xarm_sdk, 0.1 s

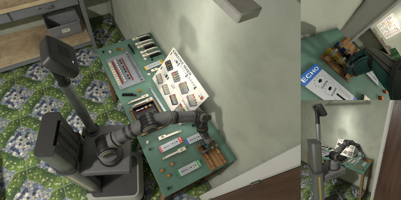R 625 41 42, 0 0 -100, 38 -93 0, 9, tips 13 29 105, 20 51 105, 5 51 106. Base. Camera 260 -355 1247, 4 51 -86, 100 -5 1
arm.set_servo_cartesian([624.5, 41.1, 41.7, 179.9, 0.0, 22.2])
arm.set_gripper_position(99)
arm.move_thumb(12.7, 28.6, 105.0)
arm.move_index(20.4, 50.5, 105.4)
arm.move_middle(5.1, 50.6, 105.7)
base.move(0.0, 0.0, 0.0)

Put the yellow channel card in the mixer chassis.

arm.set_servo_cartesian([624.6, 41.1, 41.8, 179.9, 0.0, 22.2])
arm.set_gripper_position(0)
arm.move_thumb(12.7, 34.6, 105.0)
arm.move_index(20.4, 45.5, 105.4)
arm.move_middle(5.1, 44.6, 105.7)
base.move(0.1, 0.0, 0.0)
